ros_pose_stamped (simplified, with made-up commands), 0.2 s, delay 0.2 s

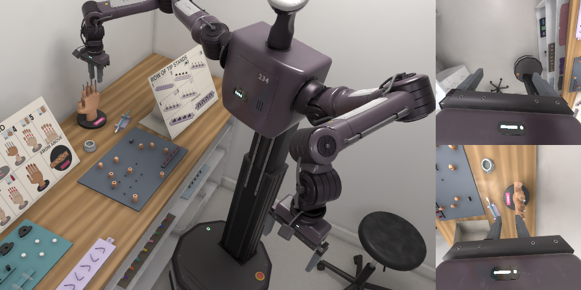R 262 -672 1089, 0 0 -100, 27 -96 0, 30. L 472 410 1325, 0 0 -100, 0 -100 0, 110. Base. Camera 1032 569 2064, -60 -44 -66, -69 71 15
right_pose: {position: {x: 0.2622, y: -0.6718, z: 1.0888}, orientation: {x: -0.991, y: -0.136, z: -0.001, w: 0.002}}
right_gripper: {position: 0.0296}
left_pose: {position: {x: 0.4722, y: 0.4102, z: 1.3250}, orientation: {x: -1.000, y: 0.000, z: 0.001, w: 0.000}}
left_gripper: {position: 0.1100}
base: {forward: 0.0000, left: 0.0000, turn_left: 0.000}

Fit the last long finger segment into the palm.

right_pose: {position: {x: 0.2772, y: -0.5571, z: 1.0725}, orientation: {x: -0.991, y: -0.136, z: 0.000, w: 0.003}}
left_pose: {position: {x: 0.4722, y: 0.4109, z: 1.3247}, orientation: {x: -1.000, y: 0.000, z: 0.000, w: -0.001}}
base: {forward: 0.0000, left: -0.0001, turn_left: 0.000}
